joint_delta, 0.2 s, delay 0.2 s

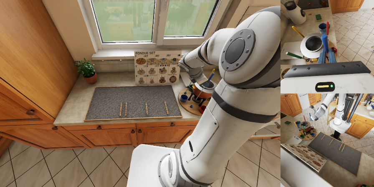R joints 1 9 120 -58 57 115, 498 -171 263, 12 -72 -68, -99 -17 0, 10. Torso joints 558. Base. Camera 2 160 687, 66 9 -75, 13 -99 0

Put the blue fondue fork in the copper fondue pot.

R503508508489490515497 B500500500
